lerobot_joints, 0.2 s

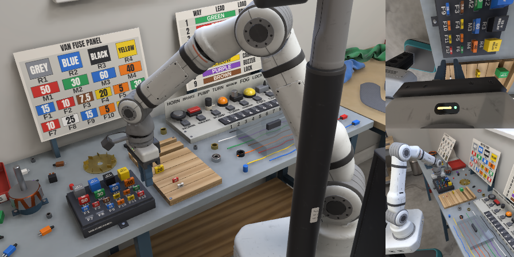R joints -58 21 109 1 50 128, 314 412 91, -1 0 -100, 94 34 -1, 18. Torso joints 447. Camera -521 417 725, 85 -14 -50, -20 -98 -5
{"j1.pos": -58.1, "j2.pos": 21.2, "j3.pos": 109.4, "j4.pos": 0.6, "j5.pos": 49.8, "j6.pos": 127.7, "grip.pos": 17, "t1.pos": 447.1}

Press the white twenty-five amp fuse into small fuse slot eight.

{"j1.pos": -53.1, "j2.pos": 18.1, "j3.pos": 115.6, "j4.pos": 0.3, "j5.pos": 47.0, "j6.pos": 123.0, "grip.pos": 17, "t1.pos": 447.1}
